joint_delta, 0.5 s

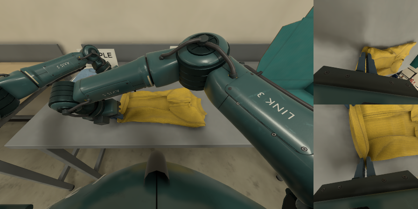R joints 104 -24 -104 76 -95 93 95, 389 155 30, 41 -25 -87, 1 -96 28, 7. L joints 84 40 -82 72 -69 78 -151, 557 168 30, -3 -50 -87, 0 -87 50, 5. Torso joints 290. Base. Head 0 45. Camera 110 0 381, 71 0 -71, 0 -100 0

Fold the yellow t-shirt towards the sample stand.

R497510510514488473521515 L518497483502472518516515 B500500500
